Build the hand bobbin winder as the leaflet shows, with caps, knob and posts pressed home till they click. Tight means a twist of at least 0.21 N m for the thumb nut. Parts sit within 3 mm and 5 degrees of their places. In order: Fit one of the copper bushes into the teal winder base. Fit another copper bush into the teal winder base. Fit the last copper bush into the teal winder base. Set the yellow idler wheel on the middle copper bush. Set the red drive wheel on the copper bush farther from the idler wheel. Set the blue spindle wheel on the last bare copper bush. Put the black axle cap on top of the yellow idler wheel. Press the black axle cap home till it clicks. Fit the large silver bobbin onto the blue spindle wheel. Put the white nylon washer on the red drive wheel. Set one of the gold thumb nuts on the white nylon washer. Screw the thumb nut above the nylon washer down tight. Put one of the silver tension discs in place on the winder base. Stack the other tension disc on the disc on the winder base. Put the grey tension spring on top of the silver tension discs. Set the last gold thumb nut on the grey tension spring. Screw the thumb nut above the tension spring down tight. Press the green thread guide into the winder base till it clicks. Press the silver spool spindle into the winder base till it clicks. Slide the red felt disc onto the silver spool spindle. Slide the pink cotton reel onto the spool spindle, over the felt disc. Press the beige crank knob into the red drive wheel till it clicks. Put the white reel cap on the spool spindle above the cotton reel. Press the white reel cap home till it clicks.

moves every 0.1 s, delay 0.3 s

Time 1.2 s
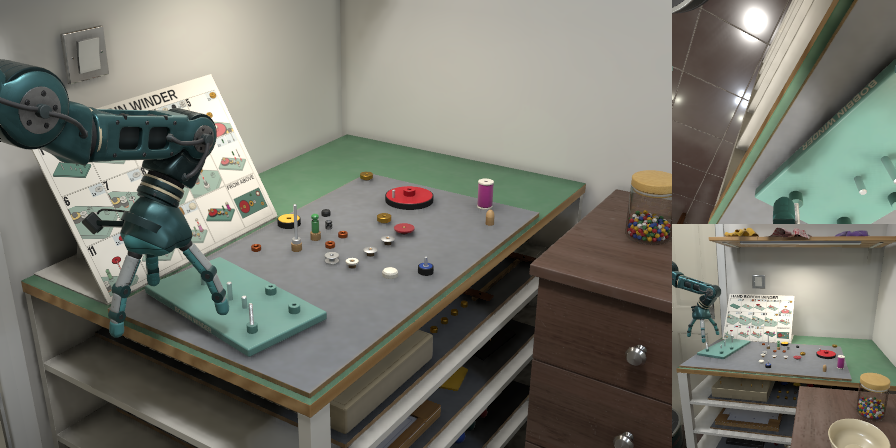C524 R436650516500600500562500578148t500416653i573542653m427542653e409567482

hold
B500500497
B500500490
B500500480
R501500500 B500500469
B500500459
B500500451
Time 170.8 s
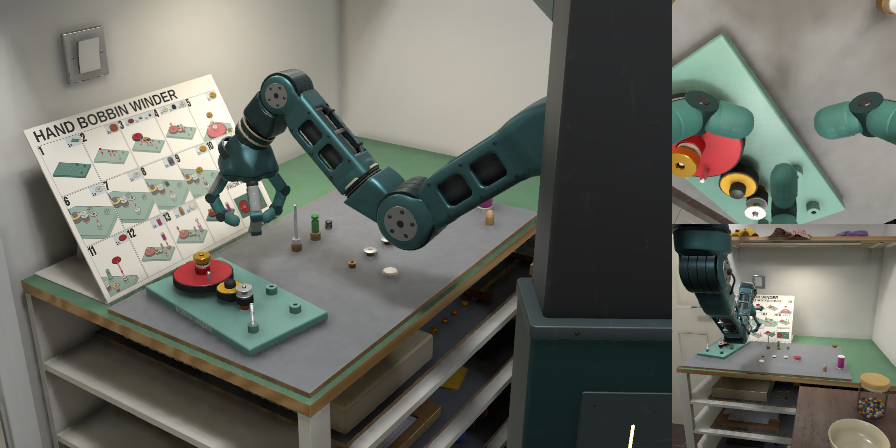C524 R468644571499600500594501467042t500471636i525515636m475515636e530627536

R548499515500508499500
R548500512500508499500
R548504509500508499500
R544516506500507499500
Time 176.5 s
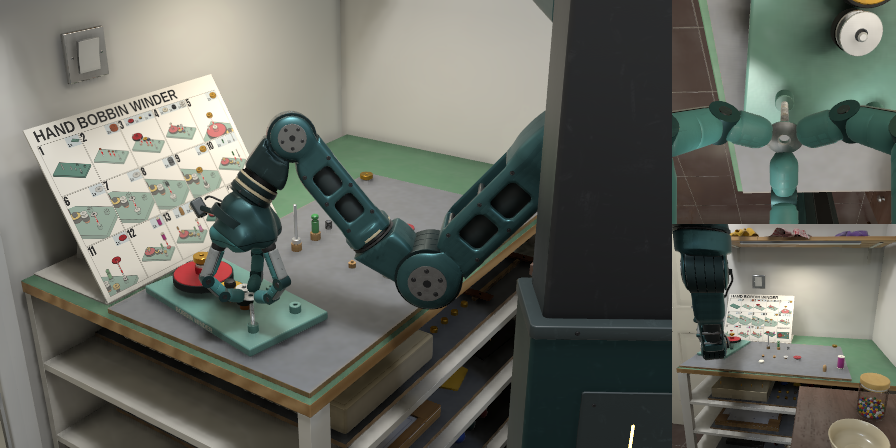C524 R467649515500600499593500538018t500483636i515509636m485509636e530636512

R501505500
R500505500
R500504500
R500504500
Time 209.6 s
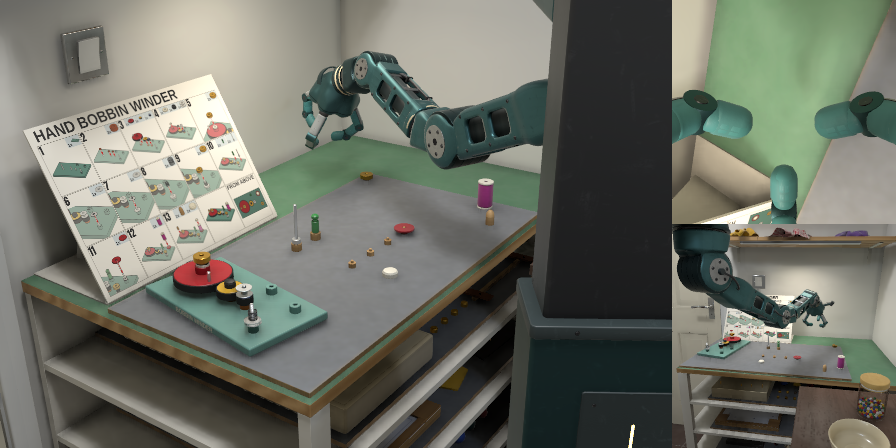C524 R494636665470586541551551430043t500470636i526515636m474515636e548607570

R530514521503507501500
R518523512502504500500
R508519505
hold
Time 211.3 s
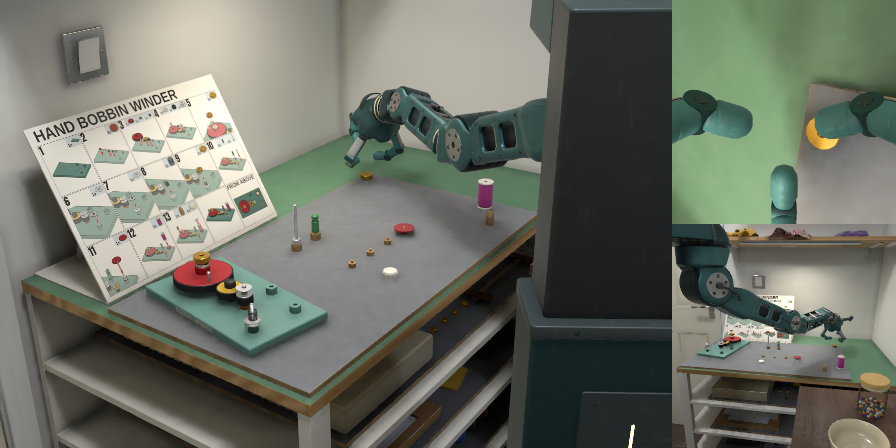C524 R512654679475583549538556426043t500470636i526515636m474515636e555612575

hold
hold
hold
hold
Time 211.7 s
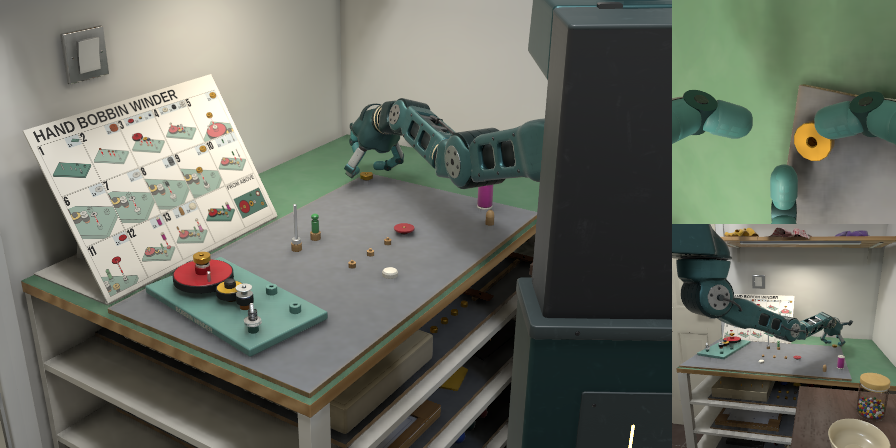C524 R512658679475583550538556426043t500470636i526515636m474515636e555618575

R501508500
R501515500
R501514499500499500500
R501508500
hold
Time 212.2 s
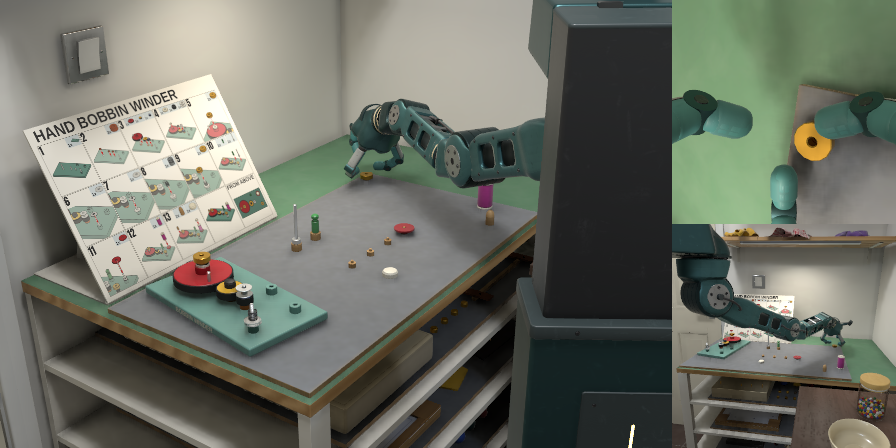C524 R512659679475583550538556426043t500470636i526515636m474515636e555618575

Rm500500501
hold
Ri501501501
Rt500503500i498499501m502499501
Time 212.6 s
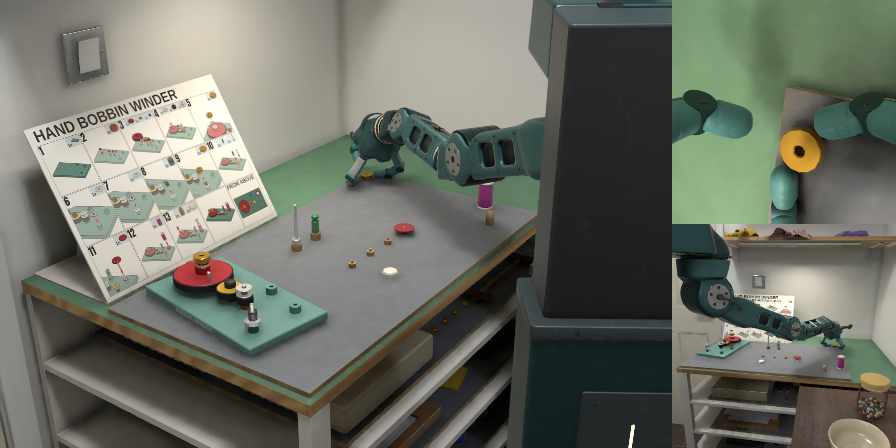C524 R512663679474583550538556426043t500470636i525515636m474515636e555618575

Rt500505500i496498500m504498500
Rt500505500i496498500m504498500
Rt500504500i496498500m504498500
Rt500503500i496498500m504498500
Rt500503500i496498500m504498500
Rt500503500i500500501m500500501
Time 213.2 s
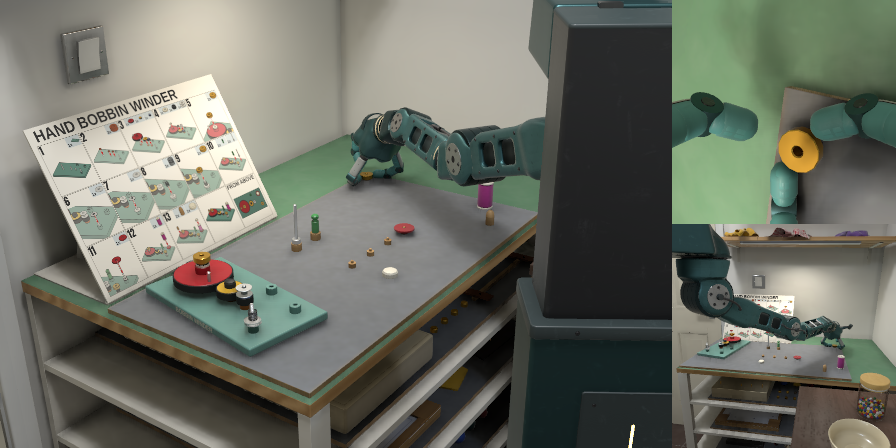C524 R512663679474583549538556426036t500474636i523513636m477513636e555618575

Rt500499500i498499499m502499499
Rt500500498i496497497m504497497
Rt500502497i493496495m507496495
Rt500503498m507496496
hold
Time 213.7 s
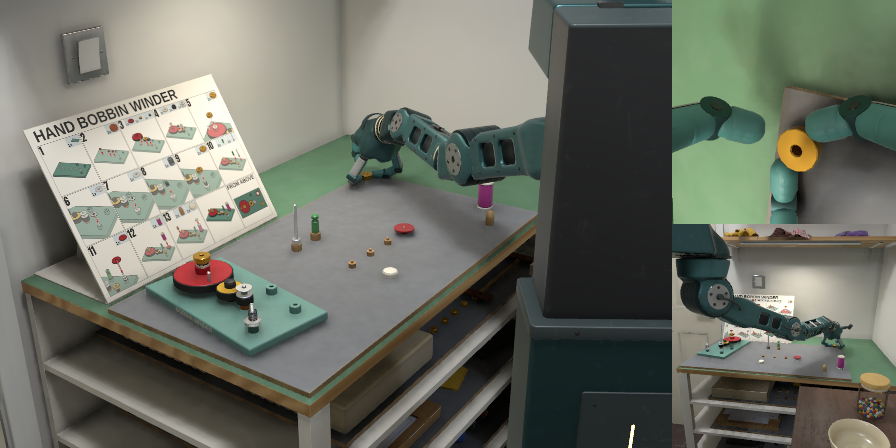C524 R512663679474583549538556426030t500477636i520512636m479512636e555618575

hold
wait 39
R498489496498498500500
R496479491496496499500
R493485483493491498500
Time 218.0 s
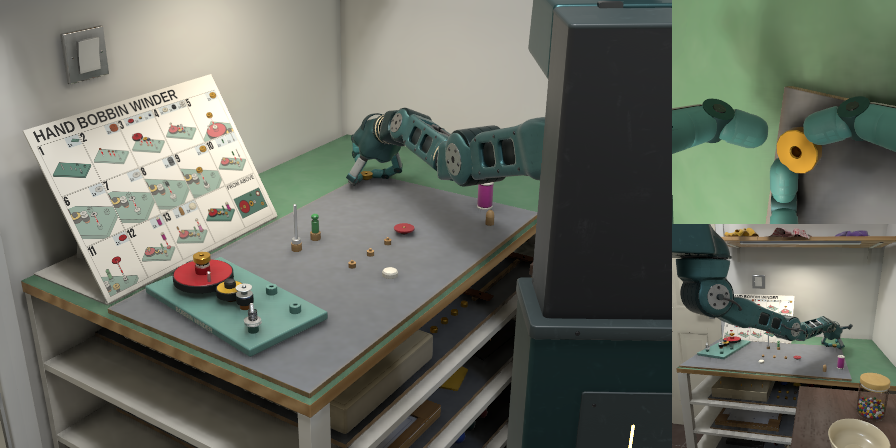C524 R512663679474583549538556426027t500480634i520511635m480511635e555618575

R489499476491487497500
R487504473491484497500
R486505473491483498500
R487503473492482499500
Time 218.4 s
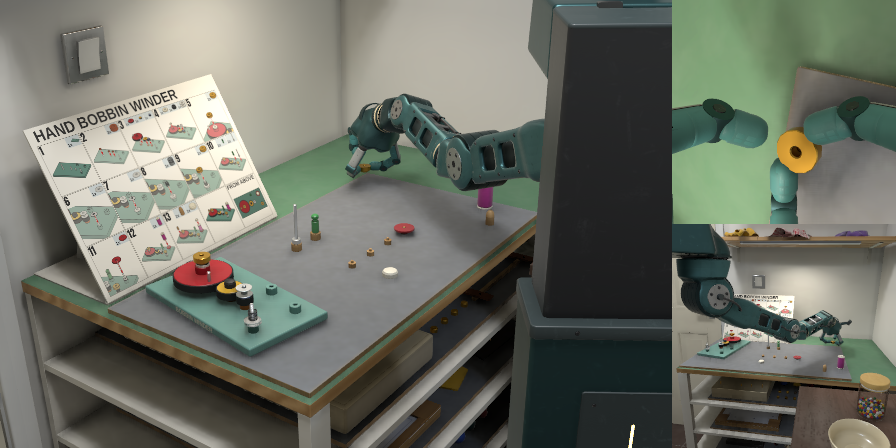C524 R510658674472586542544550426027t500480634i520511635m480511635e556620574

R488500473494482500500
R489498473495482500500
R489497474496481500500
R489495475497481501500
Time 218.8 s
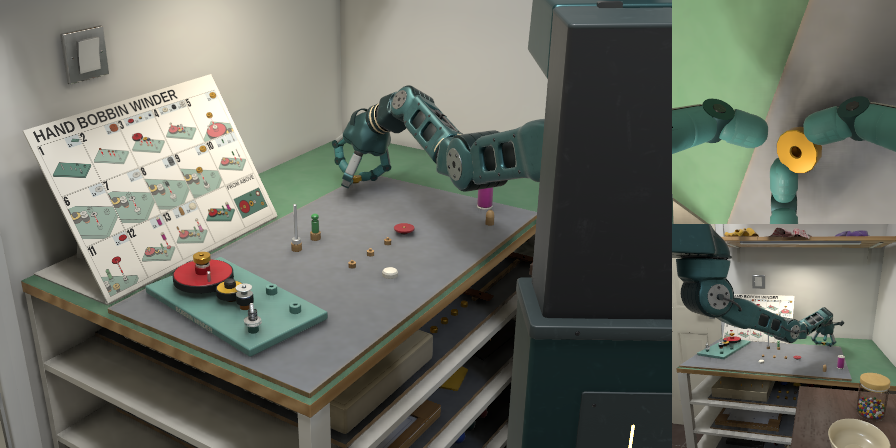C524 R504660662468592524564540434027t500480634i520511635m480511635e556620574

R490495475498481502500
R491493475499481503500
R492492476500482504500
R493491477500482504500
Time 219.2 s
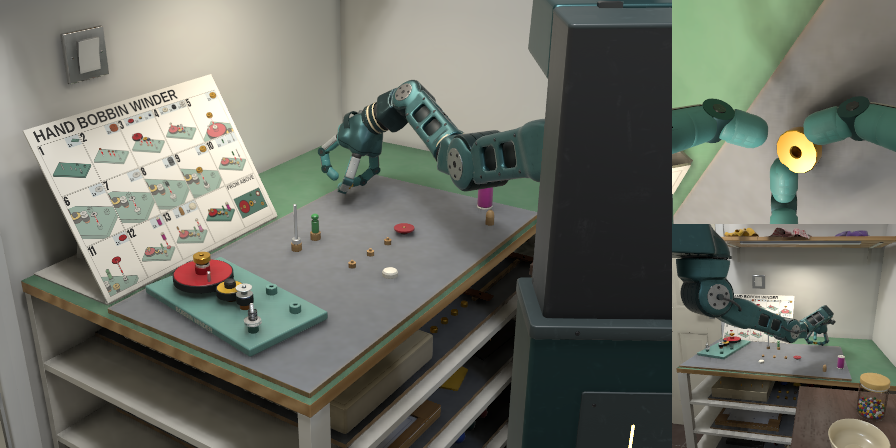C524 R499659649462592507581537455027t500480634i520511635m480511635e556620574

R494491477501481504500
R494490478502481505500
R495491479502482505500
R496492479503483506500
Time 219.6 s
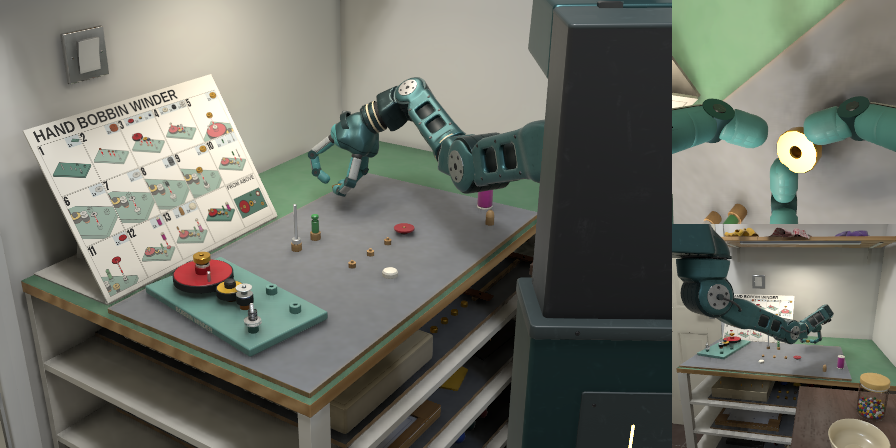C524 R495655638457590497589541479027t500480634i520511635m480511635e556620574

R497495479503483506500
R498502480504482506500
R499509482504483507500
R499521486502488506500
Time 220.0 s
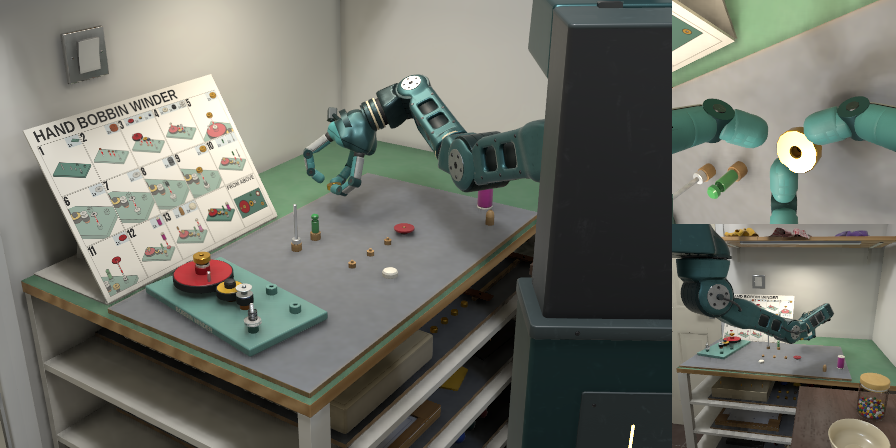C524 R493652628452587489587549505027t500480634i520511635m480511635e557621574

R499527492501493504500
R500519496
R500506499500499500500
hold
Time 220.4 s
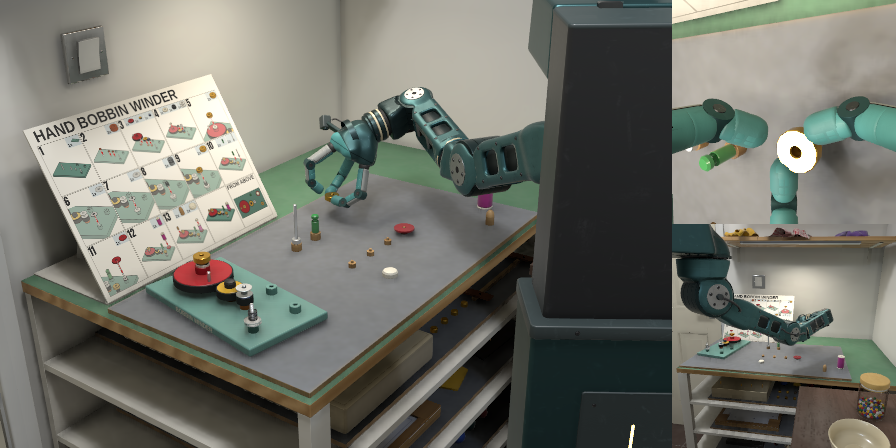C524 R492658621447583482579556526027t500480634i520511635m480511635e557622574

hold
hold
R500504499
R500508499
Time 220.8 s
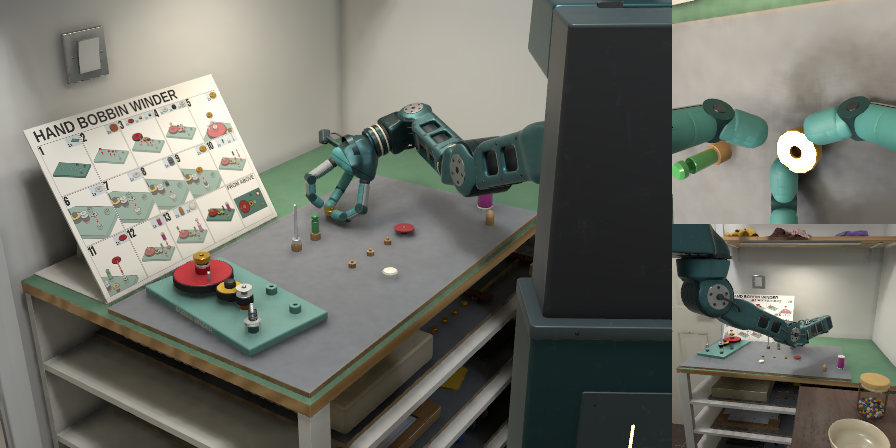C524 R492661621447583481578556527027t500480634i520511635m480511635e557622574

R500508499
R500504500
hold
hold
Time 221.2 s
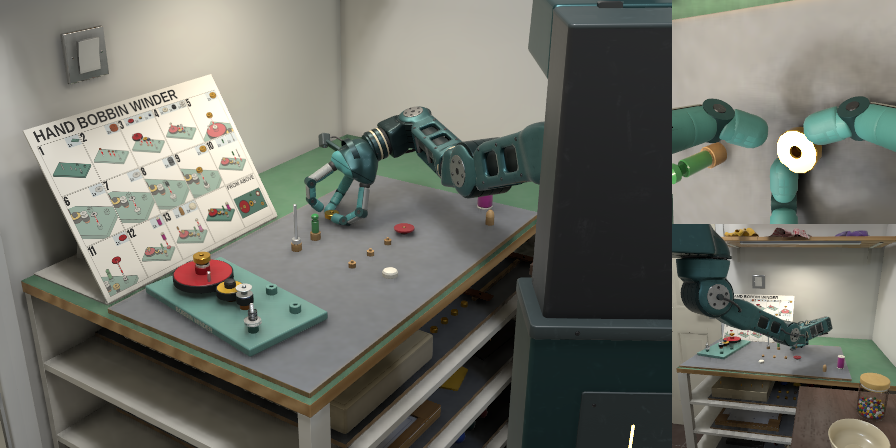C524 R492663620447583481578556527027t500480634i520511635m480511635e557622573

Rt500499501i495497498m505497498
Rt500495501i500500499m500500499
Rt500490503i506503501m494503501
Rt500490502i508504501m493504501
Ri508505501m492504501
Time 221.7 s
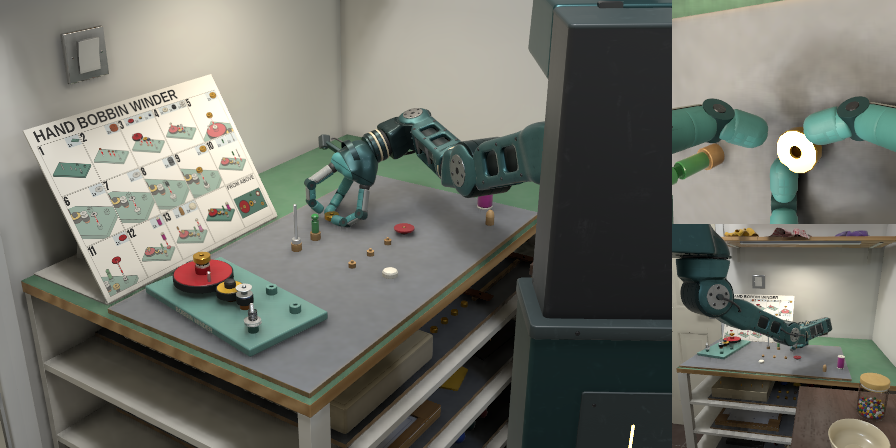C524 R492663620447583481578556527027t500480634i520511635m480511636e557622573

Ri507504501m493504501
Ri506503501m494503501
Rm495503501
Ri504502502
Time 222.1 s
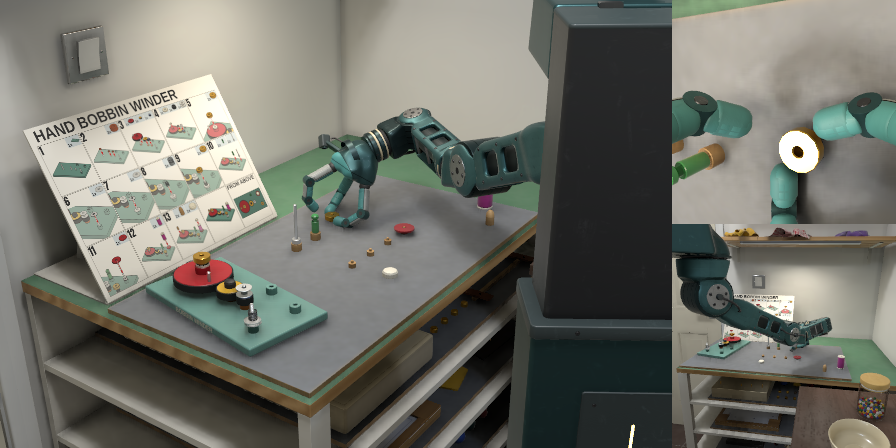C524 R492663620447583482578556527044t500469636i526515635m474515636e557622573

Rm496502502
hold
R501502500i503502502
R501496500
R501485500
R500478500499501496500i500500501m501500500
R500481498499504490500i498499499m503498499
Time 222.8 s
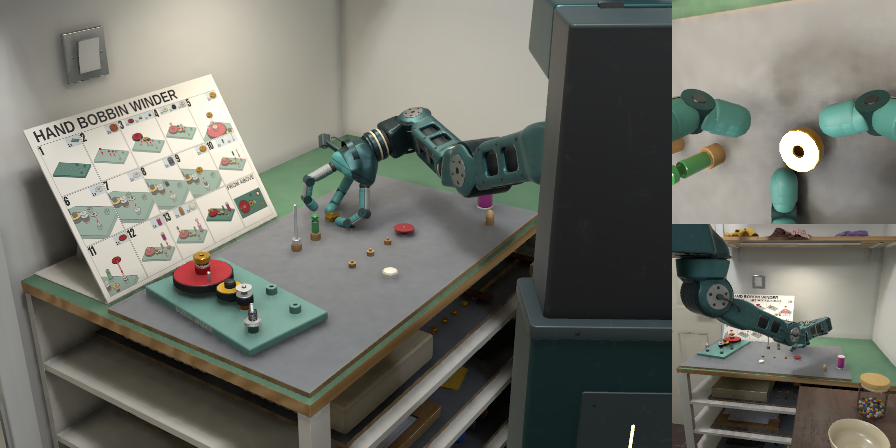C524 R492663620447583482578556527048t500469636i529517636m471517636e557622573

R500490497499506486500i497498499
R501501498499508485500
R501506499499509486500
R502507500499510486500
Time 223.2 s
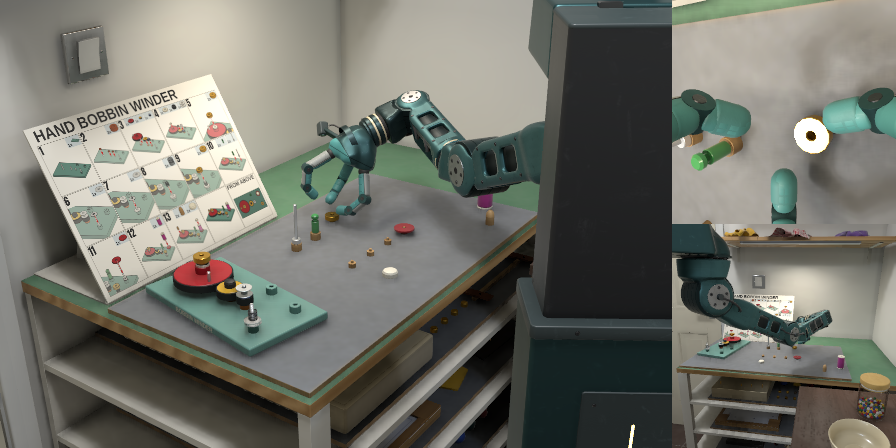C524 R493656620455588483584548524049t500469637i529517637m471517637e555623573

R502505500500511486500
R502504500501512487500
R502503500501512488500
R502501501501513489500
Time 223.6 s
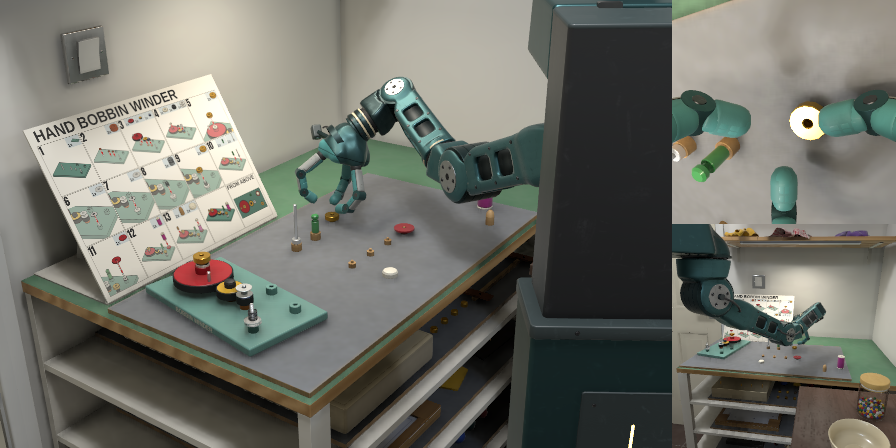C524 R494658620473595486595529510047t500469637i528516637m472516636e551624570

R501499502502514490500
R501498502503515491500
R500496501503515493500
R500495502504515494500
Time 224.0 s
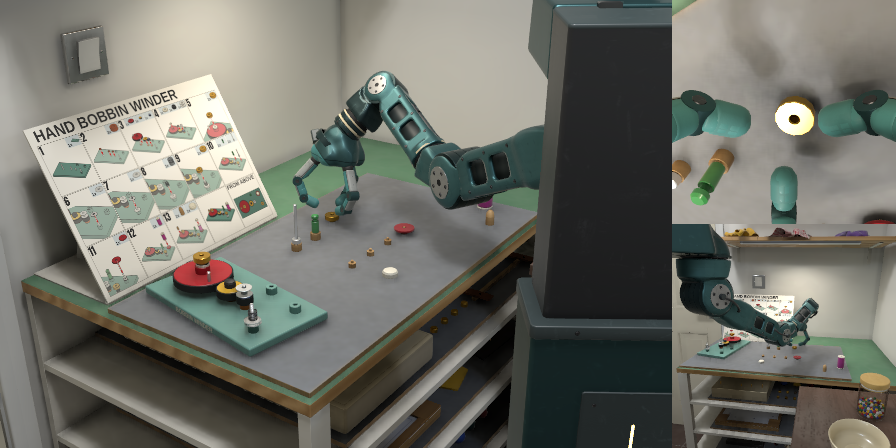C524 R495659620488599491599512492047t500469637i528516637m472516636e547625568

R500499502504514494500
R500507501503511496500
R500509500502507498500
hold
